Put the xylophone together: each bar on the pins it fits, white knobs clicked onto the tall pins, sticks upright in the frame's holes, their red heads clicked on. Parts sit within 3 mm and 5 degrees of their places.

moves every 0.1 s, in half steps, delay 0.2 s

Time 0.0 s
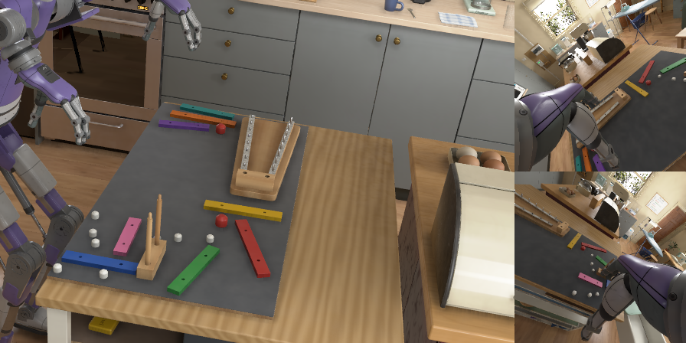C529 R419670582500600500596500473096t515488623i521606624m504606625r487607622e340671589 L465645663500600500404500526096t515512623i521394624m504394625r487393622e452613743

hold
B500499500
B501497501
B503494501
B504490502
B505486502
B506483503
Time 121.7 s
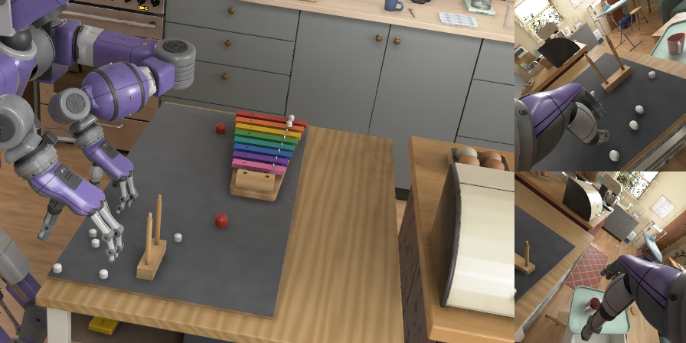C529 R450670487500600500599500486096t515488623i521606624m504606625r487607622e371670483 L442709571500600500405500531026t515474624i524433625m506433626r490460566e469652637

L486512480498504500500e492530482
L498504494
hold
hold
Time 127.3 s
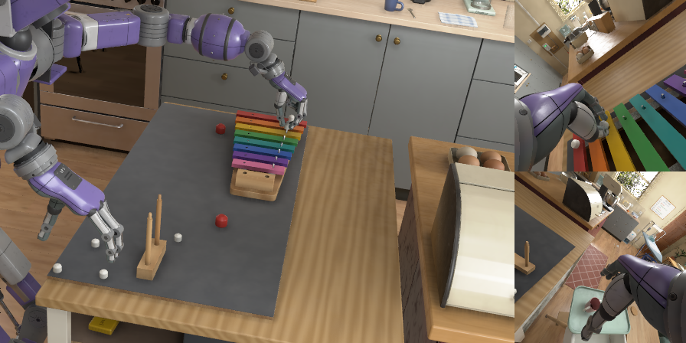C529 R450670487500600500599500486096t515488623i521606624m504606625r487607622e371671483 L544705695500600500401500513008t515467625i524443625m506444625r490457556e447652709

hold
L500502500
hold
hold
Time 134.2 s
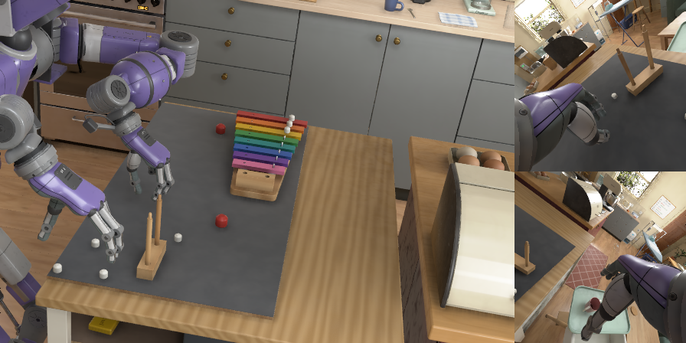C529 R450670487500600500599500486096t515488623i521606624m504606625r487607622e371670483 L459704581500600500405500530026t515474624i524433626m506433626r490460565e471655655

L440510418498504500500e484492392
L442516422498504500500e480498404
L458526442e480516430
L474532466500502500500e484534462
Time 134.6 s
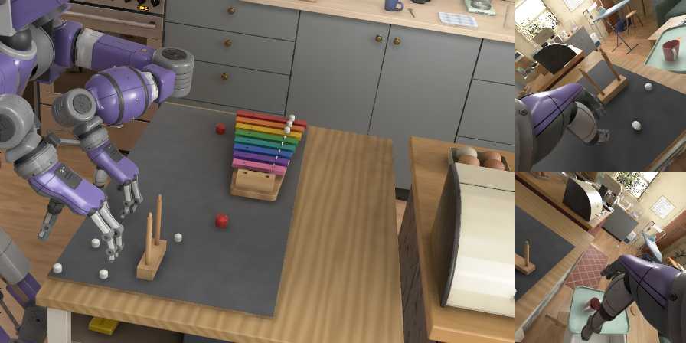C529 R450669487500600500599500486096t515488623i521606624m504606625r487607622e371670483 L448706565501600500405500533026t515474624i524433626m506433626r490460565e467655631

L490522486e492528488
hold
hold
hold
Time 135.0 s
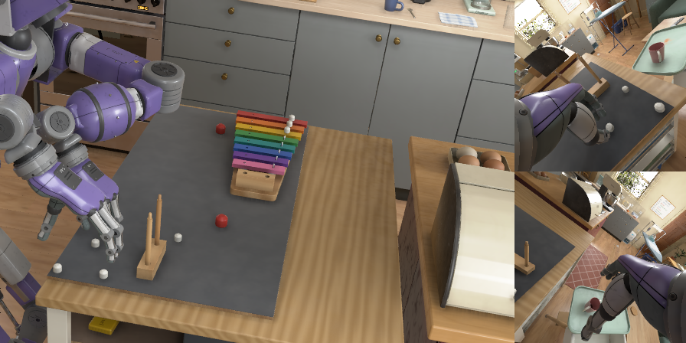C529 R450669487500600500599500486096t515488623i521606624m504606625r487607622e371670483 L443711558501600500406500534026t515474624i524433626m506433626r490460565e465660626

L500514500e498524504
L500528498498500502500t500497500i500504500m500503500e494546508
L500532498t500495500i500506500m500506500e494546508
L500526500t500495500i500506500e494534506
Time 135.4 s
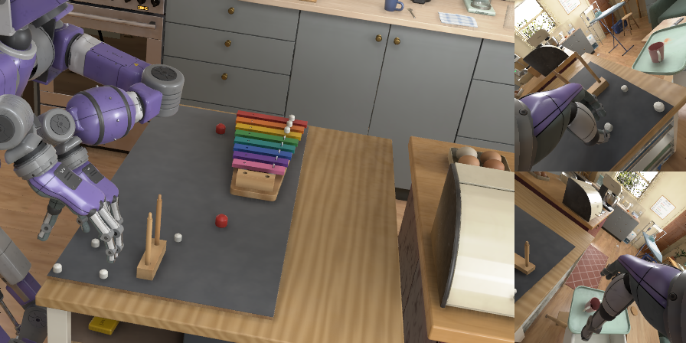C529 R450670487500600500599500486096t515488623i521606624m504606625r487607622e371671483 L443715558500600499406500534023t515472624i524435626m506434626r490460565e464665627

L500514502t500496500i500506500m500506500e496518502
Lt500496500i500506500m500506500
Lt500496500i500506500m500506500
L500500500t500501500i500507499m500506499
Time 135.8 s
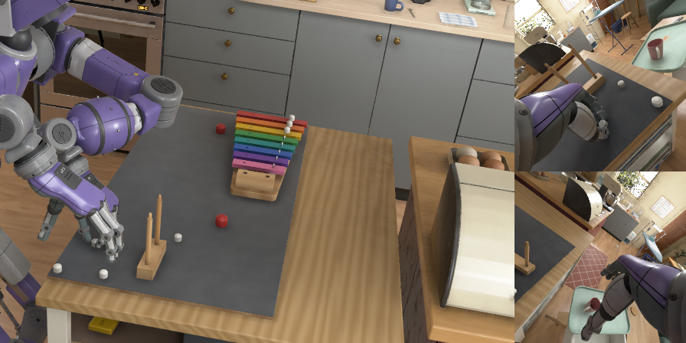C529 R450670487500600500599500486096t515488623i521606624m504606625r487607622e371671483 L443718558500600499406500534011t515468624i524441626m506441626r490460565e464669628

Lt500496499i499503499m500502499
Lt501490497i499502498m500502498r500500498e496508500
L500496500t501485495i499503498m500503497r500500497
L504474504t501487496r500500497
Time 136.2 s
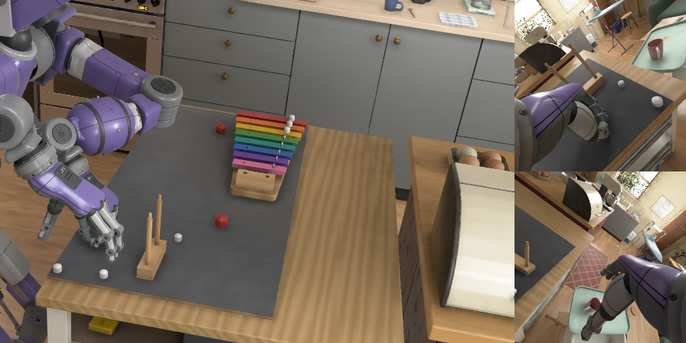C529 R450669487500600500599500486096t515488623i521606624m504606625r487607622e371671483 L442718558500600499406500534009t515468625i524444626m506443626r490460565e464670628

L510452514i498507498m500506497r500500497
L530446538r500500497e522462542
L550454562r500500497e532434574
L560472576e528442596
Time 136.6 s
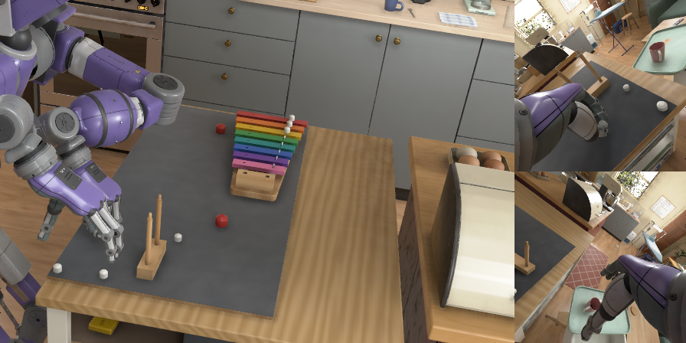C529 R450670487500600500599500486096t515488623i521606624m504606625r487607622e371671483 L446709562500600499406500534008t516466624i524443626m506442625r490460561e466665632

L564488582r500499497e516470610
L566496584e506486618
L566496586502500500500e496488620
L566496584r500499499e486488618
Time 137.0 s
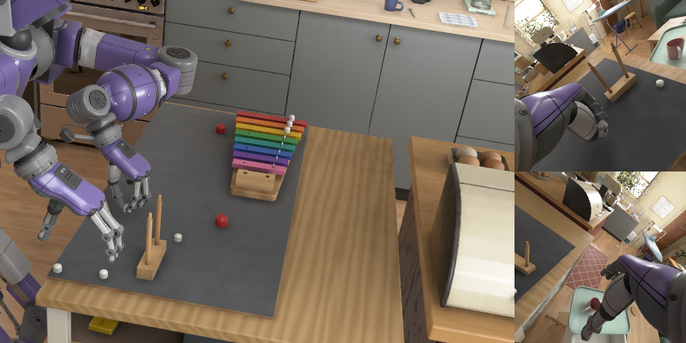C529 R450670487500600500599500486096t515488623i521606624m504606625r487607622e371671483 L459705579500600499406500534008t516466624i524443626m506443625r490459557e470657656

L568496584e474498616
L568498586
L566498586
L566496586
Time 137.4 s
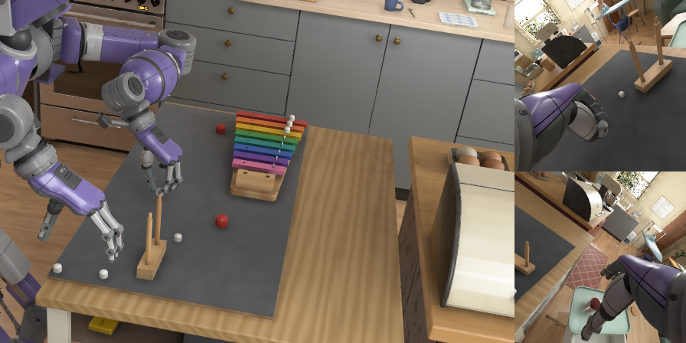C529 R450669487500600500599500486096t515488623i521606624m504606625r487607622e371671483 L474705598500600500406500534008t516466624i524443626m506443625r490458556e465656681

L566496584
L566496582
L566496582e452486566
L568496586e454484556
